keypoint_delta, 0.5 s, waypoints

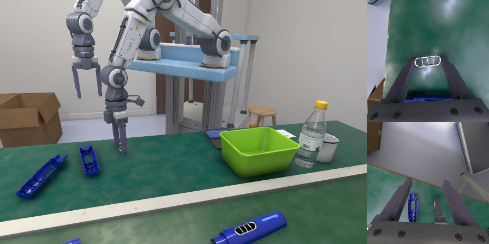R -350 226 782, 0 100 0, 87 0 50, 62. L -210 375 654, 0 100 0, 60 0 -80, 53. Camera 389, 1 39 92, 100 -4 0

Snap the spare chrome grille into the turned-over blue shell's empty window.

R500500500500500500500500500 L480468483495500503504500497
